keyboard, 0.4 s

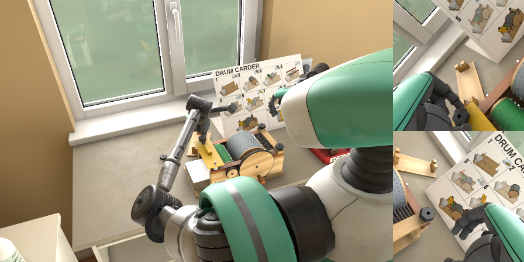R 284 642 949, 0 100 -1, -70 1 72, 36, tips 15 22 125, 24 72 125, 6 73 125, -10 40 66, -21 39 60. L -11 663 861, -2 100 -1, 6 -1 -100, 12, tips 15 -27 125, 16 -64 126, 7 -44 70, -10 -41 63, -21 -41 56. Base. Camera 1655, -3 59 80, 100 5 0

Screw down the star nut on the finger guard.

L> x12 thumb -6 -4 0 index 5 3 0
